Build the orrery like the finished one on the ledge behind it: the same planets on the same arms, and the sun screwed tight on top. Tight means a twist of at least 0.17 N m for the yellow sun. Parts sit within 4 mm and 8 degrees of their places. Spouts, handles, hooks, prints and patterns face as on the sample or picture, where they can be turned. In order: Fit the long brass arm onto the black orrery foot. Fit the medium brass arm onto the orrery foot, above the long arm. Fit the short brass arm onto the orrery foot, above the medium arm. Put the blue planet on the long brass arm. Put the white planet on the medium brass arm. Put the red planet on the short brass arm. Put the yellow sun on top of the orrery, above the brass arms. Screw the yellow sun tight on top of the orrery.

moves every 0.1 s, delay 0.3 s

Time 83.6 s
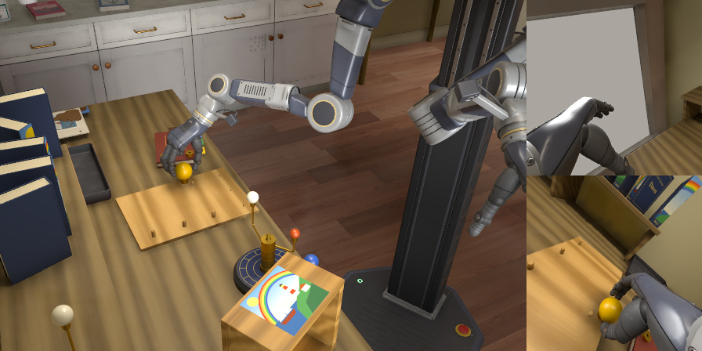C536 R446701537490599493416487448048t515515625i523579626m507577626r490540566l479539560e539649522 L576618373466585461473531591096t515512623i521394624m504394625r487393622l472396602e587629480

Rt500501500i500498500m500498499
Rt500510499i499496499m499495498r500500499l500500499
Rt501518497i499494498m499491498r500500497l500500497
R502497500m500492498
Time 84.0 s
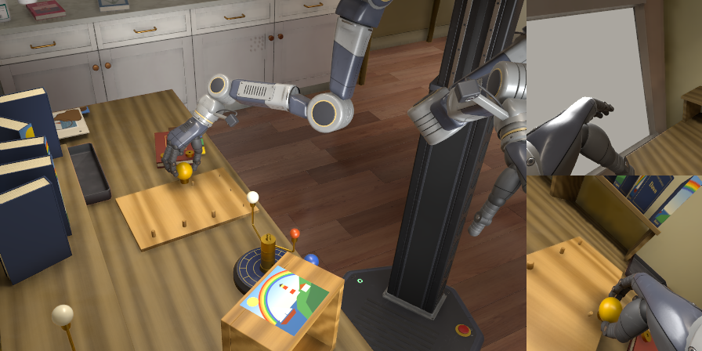C536 R446701537489599493416487448042t515515625i524572626m507573626r490540566l479539560e539649522 L576618373466585461472531591096t515512623i521394624m504394625r487393622l472396602e587629480

R502490500i499492498m500492498r500500497l501500497
R502481499501498502500r500500497
R505472495504488508500t501516497m500491498r500500497l501501498
R509467491506478514500t501518496i499491498m500491497r500500497l500500498e510503505
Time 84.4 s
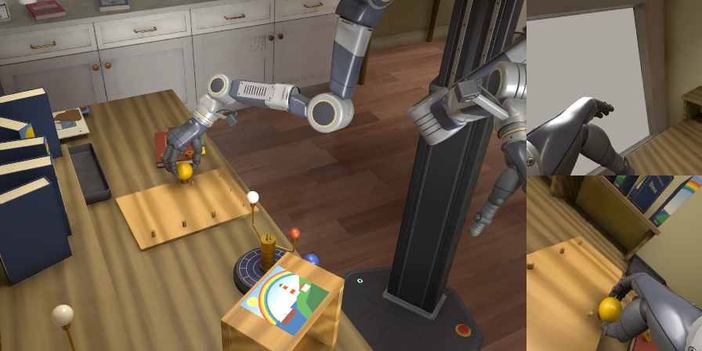C536 R446701537490599493416488448039t515518625i524572625m506572626r490540563l479539557e539650522 L576618373466585461473531591096t515512623i521394624m504394625r487393622l472396602e587629480

R514469486506474517500t501520496i499490498m500490497r500500497l500500498e514504507
R517473481505473517500t501522495i499489498m500489496l500500498
R520477476502473515500r500501498l500501498
R522478472500474511500
